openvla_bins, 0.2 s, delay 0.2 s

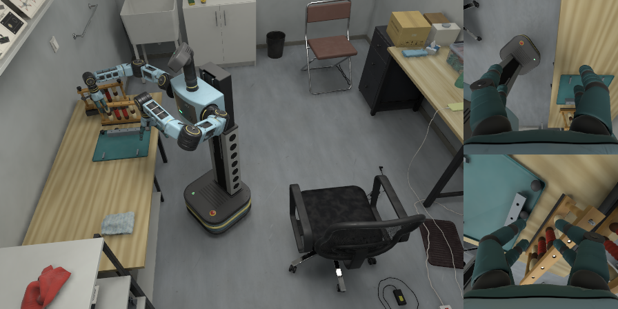R -843 -304 2098, 6 68 73, -59 -57 57, 42, tips 19 -29 131, 19 29 131, -19 29 131, -19 -29 131. L -401 -103 1667, 5 67 74, -100 10 -2, 112, tips 19 66 131, 19 -66 131, -19 -66 131, -19 66 131. Base. Camera 2262, -5 -68 -74

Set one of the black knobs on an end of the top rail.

121 148 137 128 114 115 97 128 128 128 128 128 128 128 128 128 128 128 128 128 128 128 128 128 128 255 128 128 128 128 128 128 128 128 128 128 128 128 128 128 128
